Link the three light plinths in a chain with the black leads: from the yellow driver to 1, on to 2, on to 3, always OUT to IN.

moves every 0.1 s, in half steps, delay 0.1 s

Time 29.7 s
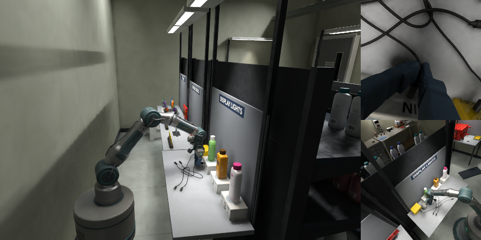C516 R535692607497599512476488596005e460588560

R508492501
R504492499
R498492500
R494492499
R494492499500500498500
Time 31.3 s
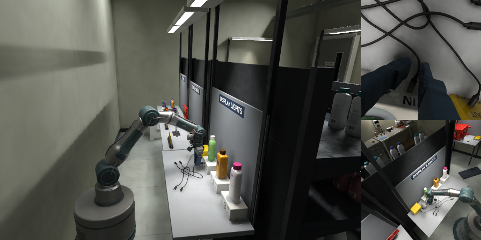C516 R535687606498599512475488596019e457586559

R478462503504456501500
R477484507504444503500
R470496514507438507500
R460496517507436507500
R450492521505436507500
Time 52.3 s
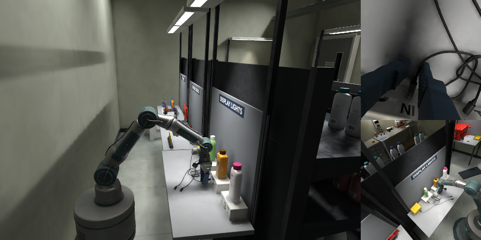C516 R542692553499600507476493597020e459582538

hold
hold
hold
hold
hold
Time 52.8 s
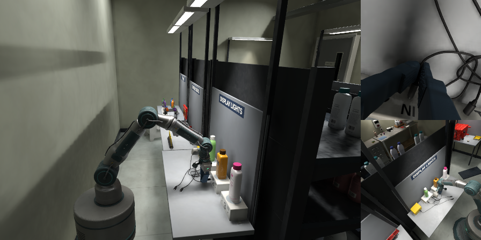C516 R542692553499600507476493597005e459582538

R498496500
R504496501
R510494503
R516494502
R521494503
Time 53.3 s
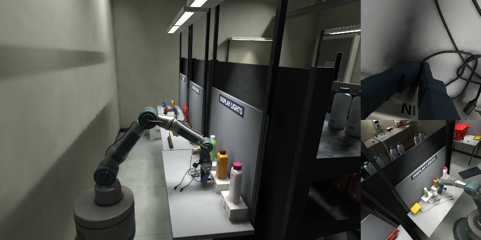C516 R542692553498600507476493597004e460583538

hold
R514496502
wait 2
R508496501
R504496501
R498496500
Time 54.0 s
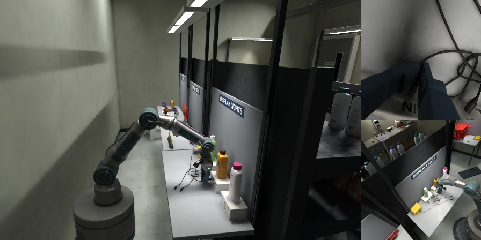C516 R543692553498600507476493597004e461584538

R494496499
hold
R494496499
hold
hold
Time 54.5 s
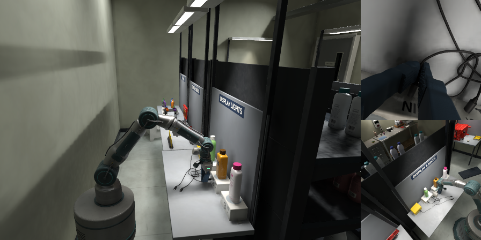C516 R543692553499600507476493597004e460583538

R494496499500500500513
hold
hold
hold
hold
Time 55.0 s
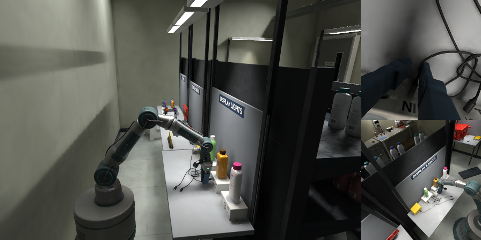C516 R543691553499600507476493597019e459583538

hold
R496486501
R494462501
R486442500502508500500
R473436495504522501500
R459452491506538501500
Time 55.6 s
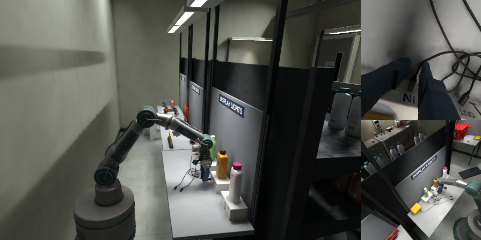C516 R542685553500600507478493597019e456580538

R450474490508554501500
R446492491508562499500
R444496489508566499500
R440494488508566497500
R435492484510564497500
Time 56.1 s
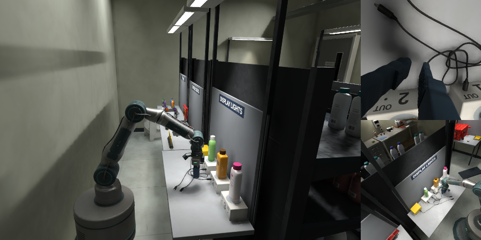C516 R530679550504599513525486596019e442572534

R431492483509564495500
R427490479507564495500
R425488477505566495500
R426488477505566493500
R431490479505564493500
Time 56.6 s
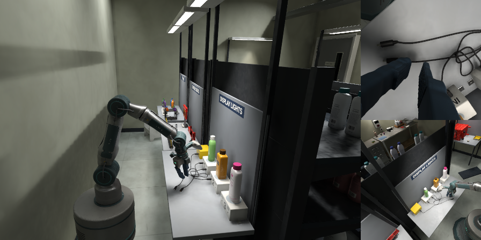C516 R514678546516598515570479569019e420565532

R437492480503564492500
R447494483503564492500
R456494486501564492500
R464496486501566492500
R470496488501566492500
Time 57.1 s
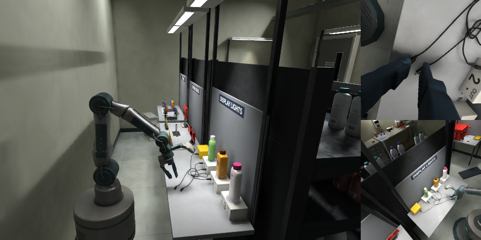C516 R497676540530595503595470512019e399562531

R478502489499558492500
R489514489499544494500
R497516492499526496500
R499508496500512500500
R498500498
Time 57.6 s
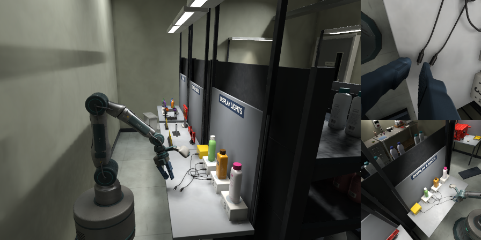C516 R493678538534593489588464470019e395563530

hold
hold
R514520502
R531544502
R539560503
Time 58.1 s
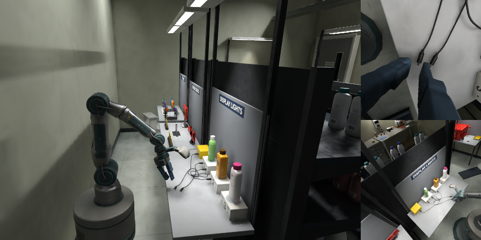C516 R494680538534593488588464469019e398562531

R537556503500502500500
R525546503
R512536500500500498495
R502524498
R498514498
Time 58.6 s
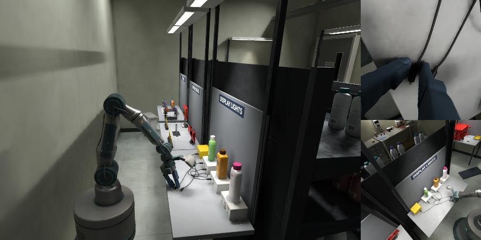C516 R502694538533594488588465468019e417564534

R502512498
R504508498500500498487
R504508498
hold
hold
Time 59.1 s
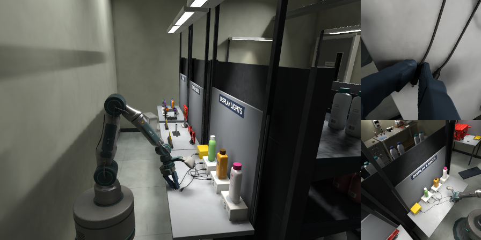C516 R502695539534593488588464469009e418564535

hold
hold
R504496498
R504482498
R502454502496494501500
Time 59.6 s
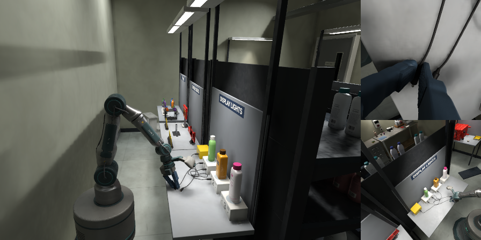C516 R502695538534593488588464469009e417564534

R501428508492486503500
R507406521484468504500
R513394535474450505500
R516384544468440504500
R518382544468438500500
